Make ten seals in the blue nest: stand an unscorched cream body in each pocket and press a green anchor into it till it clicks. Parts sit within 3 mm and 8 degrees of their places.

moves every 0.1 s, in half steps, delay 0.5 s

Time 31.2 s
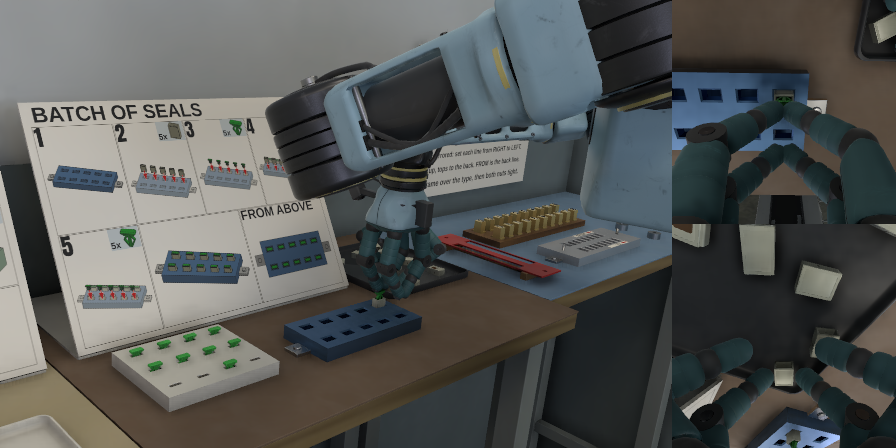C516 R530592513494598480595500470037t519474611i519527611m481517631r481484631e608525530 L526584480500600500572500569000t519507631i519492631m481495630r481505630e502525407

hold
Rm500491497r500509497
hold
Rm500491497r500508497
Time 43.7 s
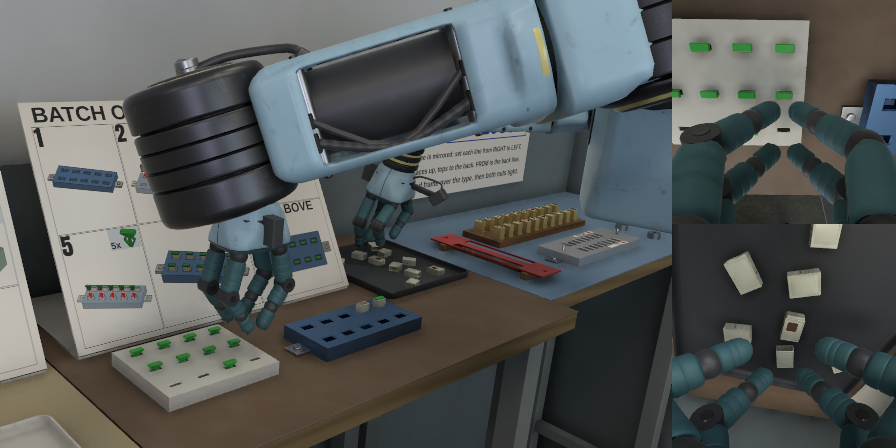C516 R523587540481598510454500411037t519474611i519527611m481517631r481483631e610523531 L482582442500600500572500569005t519511631i519490631m481490631r481510631e484520365

R502526495 L500530496
R503522497 L501526497
R502516499 L501518497
R502510499 L501514497
hold
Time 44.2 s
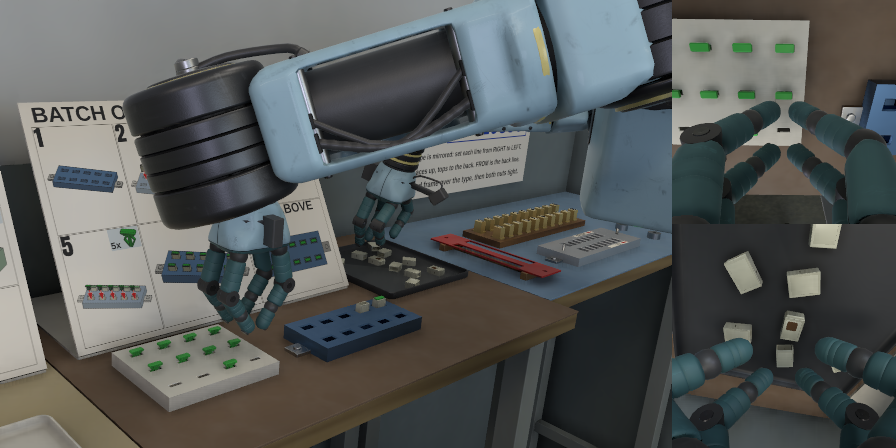C516 R523588540481598510454500411037t519474611i519527611m481517631r481483631e610523531 L482582442500600500572500569005t519511631i519490631m481490631r481510631e484520365

R501502497
hold
hold
hold
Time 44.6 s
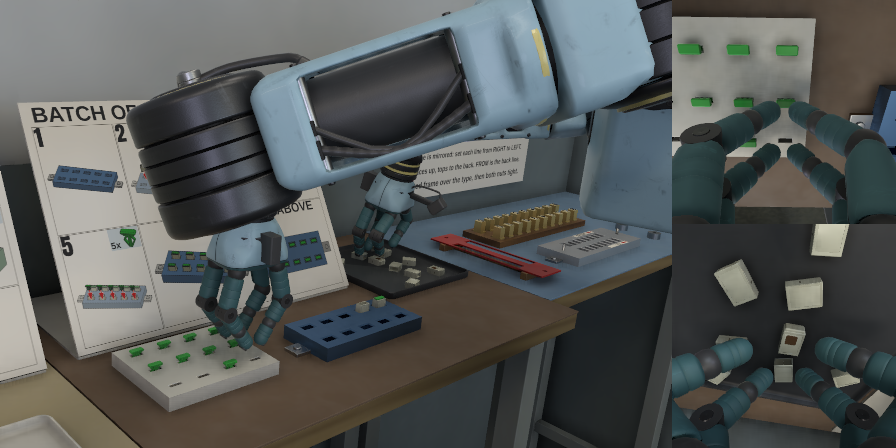C516 R524592539482598510454500411037t519474611i519527611m481517631r481483631e609525530 L482587441500600500572500569005t519511631i519490631m481490631r481510631e485522366

hold
L501500497
hold
hold
